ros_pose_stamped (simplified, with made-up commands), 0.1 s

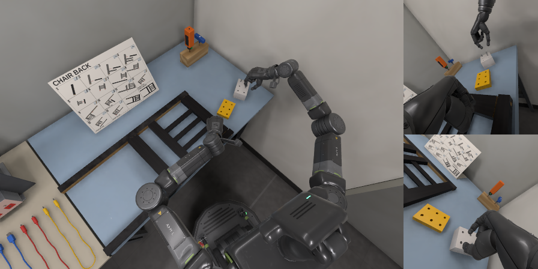R 646 -401 131, 7 5 -100, 87 48 9, 11, tips 15 28 125, 15 65 126, 6 43 74, -10 40 67, -21 39 60. L 543 -143 75, 21 -27 -94, -77 54 -33, 0, tips 21 -44 80, 17 -48 125, 6 -44 75, -10 -41 66, -22 -39 60. Base. Camera 231 208 930, 33 -27 -90, -51 -86 7
right_pose: {position: {x: 0.6459, y: -0.4012, z: 0.1306}, orientation: {x: 0.510, y: 0.859, z: 0.040, w: 0.016}}
right_gripper: {position: 0.0110}
right_thumb: {thumb_x: 0.0152, thumb_y: 0.0282, thumb_z: 0.1247}
right_index: {index_x: 0.0150, index_y: 0.0650, index_z: 0.1257}
right_middle: {middle_x: 0.0061, middle_y: 0.0434, middle_z: 0.0741}
right_ring: {ring_x: -0.0098, ring_y: 0.0401, ring_z: 0.0666}
right_little: {little_x: -0.0214, little_y: 0.0394, little_z: 0.0600}
left_pose: {position: {x: 0.5432, y: -0.1426, z: 0.0753}, orientation: {x: -0.448, y: 0.877, z: -0.171, w: 0.035}}
left_gripper: {position: 0.0000}
left_thumb: {thumb_x: 0.0212, thumb_y: -0.0443, thumb_z: 0.0804}
left_index: {index_x: 0.0171, index_y: -0.0481, index_z: 0.1246}
left_middle: {middle_x: 0.0058, middle_y: -0.0437, middle_z: 0.0748}
left_ring: {ring_x: -0.0098, ring_y: -0.0405, ring_z: 0.0661}
left_little: {little_x: -0.0221, little_y: -0.0388, little_z: 0.0601}
base: {forward: 0.0000, left: 0.0000, turn_left: 0.000}

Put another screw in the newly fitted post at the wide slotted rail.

right_pose: {position: {x: 0.6772, y: -0.4218, z: 0.1211}, orientation: {x: 0.574, y: 0.819, z: 0.015, w: 0.009}}
right_gripper: {position: 0.0113}
right_thumb: {thumb_x: 0.0153, thumb_y: 0.0282, thumb_z: 0.1247}
right_index: {index_x: 0.0155, index_y: 0.0657, index_z: 0.1258}
right_middle: {middle_x: 0.0060, middle_y: 0.0434, middle_z: 0.0740}
right_ring: {ring_x: -0.0100, ring_y: 0.0403, ring_z: 0.0663}
right_little: {little_x: -0.0212, little_y: 0.0394, little_z: 0.0601}
left_pose: {position: {x: 0.5431, y: -0.1427, z: 0.0753}, orientation: {x: -0.448, y: 0.877, z: -0.171, w: 0.034}}
left_thumb: {thumb_x: 0.0208, thumb_y: -0.0437, thumb_z: 0.0809}
left_index: {index_x: 0.0169, index_y: -0.0478, index_z: 0.1247}
left_middle: {middle_x: 0.0058, middle_y: -0.0437, middle_z: 0.0747}
left_ring: {ring_x: -0.0098, ring_y: -0.0405, ring_z: 0.0660}
left_little: {little_x: -0.0227, little_y: -0.0390, little_z: 0.0605}
base: {forward: 0.0002, left: 0.0001, turn_left: 0.000}
